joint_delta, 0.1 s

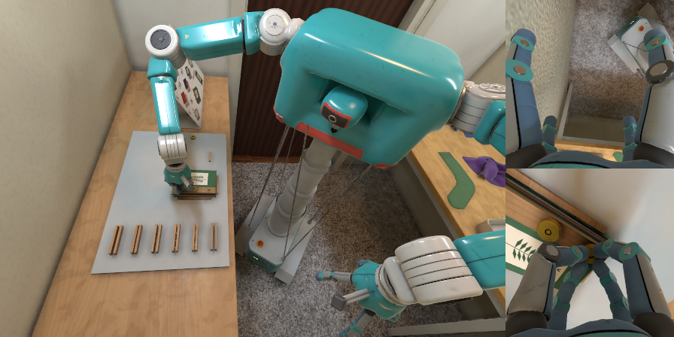R joints 49 67 -79 99 72 -61 114, 401 -375 58, 0 -1 -100, 38 -93 1, 10, tips 0 -10 120, 14 0 122, 0 13 122, -12 0 121. L joints 97 46 -94 83 -73 76 -37, 517 180 299, 0 0 -100, 0 -100 0, 126, tips 0 73 123, 73 0 123, 0 -73 123, -73 0 123. Torso joints 606. Base. Camera 714 -18 793, -57 -20 -79, -48 87 13

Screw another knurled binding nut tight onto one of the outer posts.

R479494522493490498772490t500506497i487500493m500487493r511500494 L499498500496500500499500 T501 B500500500
